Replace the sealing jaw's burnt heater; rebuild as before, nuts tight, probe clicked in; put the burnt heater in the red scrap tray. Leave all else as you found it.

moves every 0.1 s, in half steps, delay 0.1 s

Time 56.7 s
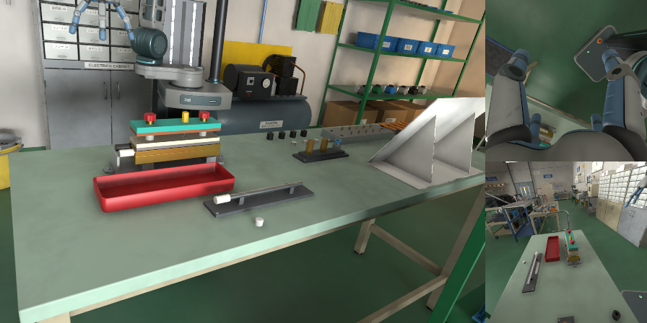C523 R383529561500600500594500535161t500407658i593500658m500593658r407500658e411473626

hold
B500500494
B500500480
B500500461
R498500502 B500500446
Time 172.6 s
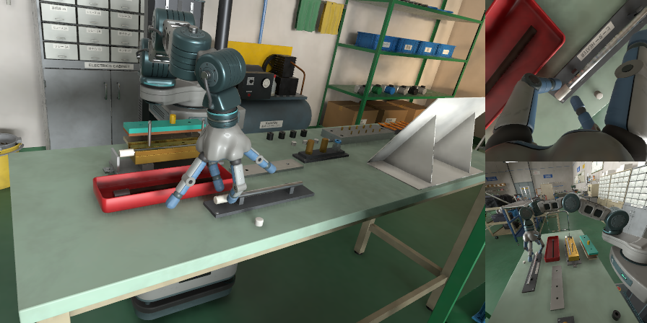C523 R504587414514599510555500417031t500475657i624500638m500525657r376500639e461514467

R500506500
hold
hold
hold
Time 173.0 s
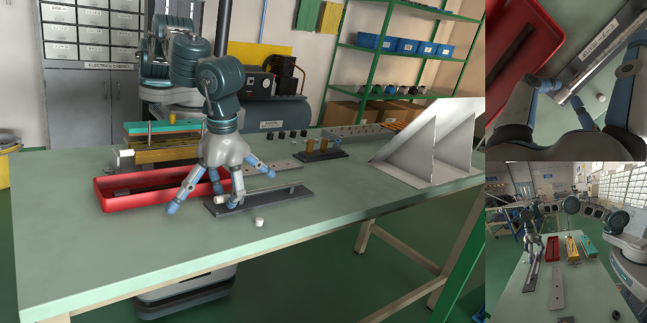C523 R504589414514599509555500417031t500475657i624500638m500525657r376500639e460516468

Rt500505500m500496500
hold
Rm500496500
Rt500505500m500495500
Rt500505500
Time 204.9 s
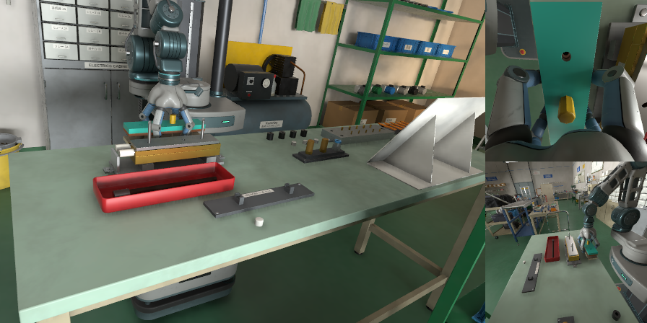C523 R455588491500600500480500402077t500452656i548500657m500548657r452500657e428472535

R500430500
R500416500
R502412498
R508414487
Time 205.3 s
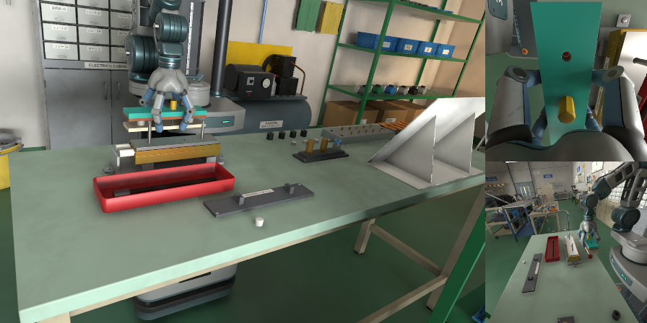C523 R455576491500600500480500402077t500452656i548500657m500548657r452500657e423472544

R514420472
R523440455
R531462442
R537482433
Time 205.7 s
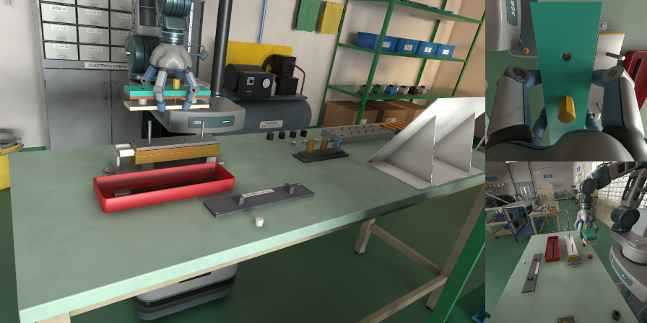C523 R457560486500600500480500402077t500452656i548500657m500548657r452500657e422473545

R537492431
R535494432e532504434
R532496438
R522506461
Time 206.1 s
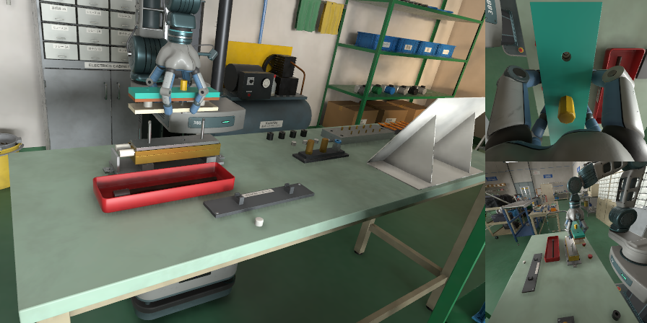C523 R465558472500600501480501402077t500452656i548500657m500548657r452500657e430472532

R516514476
R505510491
R498500500
hold
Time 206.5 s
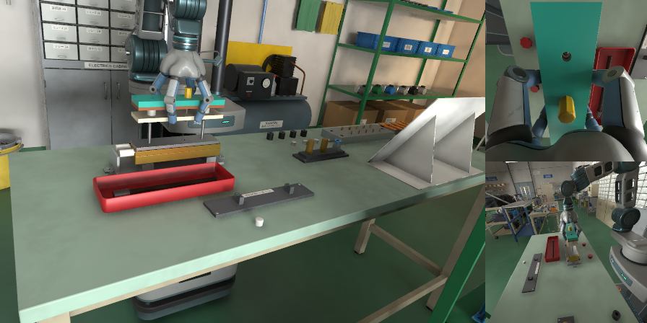C523 R468561466500600500480500402077t500452656i548500657m500548657r452500657e434474525

hold
hold
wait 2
R500496502
hold
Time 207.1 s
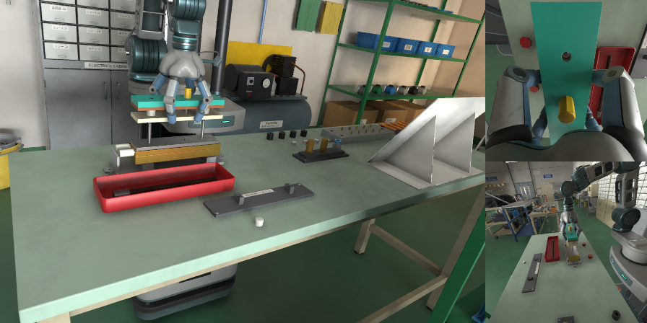C523 R468562466500600500480500402077t500452656i548500657m500548657r452500657e434474525

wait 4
R500496500
R500502500
R500506500
R500506500
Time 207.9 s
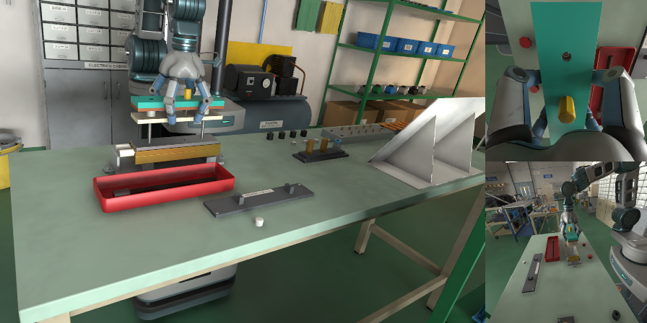C523 R468562466500600500480500402077t500452656i548500657m500548657r452500657e434474525

R500506500
R502508502
R502506502
R502506502
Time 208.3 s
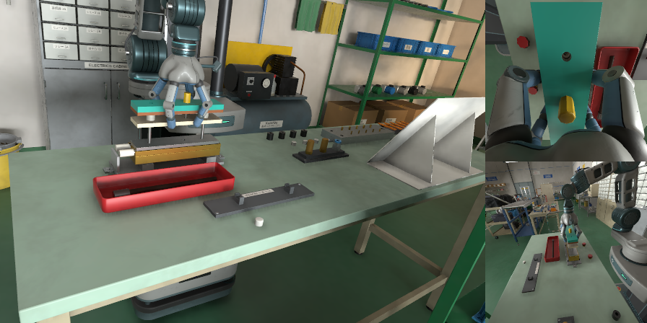C523 R468565466500600500480500402077t500452656i548500657m500548657r452500657e434474524

R502506502
R502506502
R502506502m501456481
R502506500
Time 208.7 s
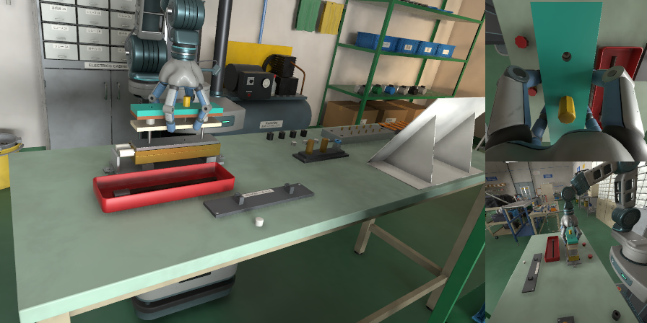C523 R468567466500600500480500402077t500452656i548500657m500548657r452500657e435474524

R502506500
R502506502
R502508502
R502508502
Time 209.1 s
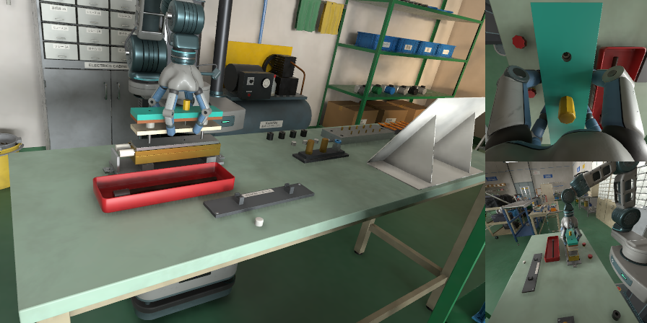C523 R468570466500600500480500402077t500452656i548500657m500548657r452500657e435474523

R502506502
R502506502
R502506502m501456481
R502506500m501456481
